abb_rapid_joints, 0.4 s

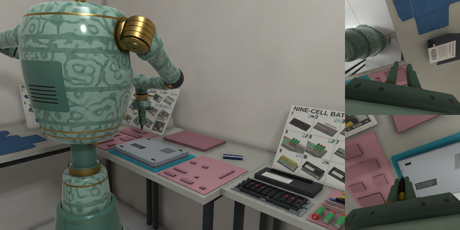R joints 59 7 -82 72 88 -100 -59, 441 -2 121, 0 0 -100, -42 -91 0, 14. L joints 42 90 -71 131 90 -79 18, 264 387 199, 1 0 -100, 76 64 1, 22. Torso joints 467. Base. Camera -842 -786 506, 88 42 -22, 43 -90 1
T_ROB_R: MoveAbsJ [59.1,6.8,-82.4,72.4,87.9,-100.0,-59.1], vmax, fine, tool0;
T_ROB_R: g_MoveTo 13.7;
T_ROB_L: MoveAbsJ [41.9,89.6,-71.2,130.7,89.7,-78.6,18.3], vmax, fine, tool0;
T_ROB_L: g_MoveTo 22.2;
Set_torso [467.4];
Set_base [0.0,0.0,0.0];

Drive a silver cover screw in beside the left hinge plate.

T_ROB_R: MoveAbsJ [59.4,6.6,-83.1,72.4,88.1,-99.9,-114.8], vmax, fine, tool0;
T_ROB_R: g_MoveTo 0.4;
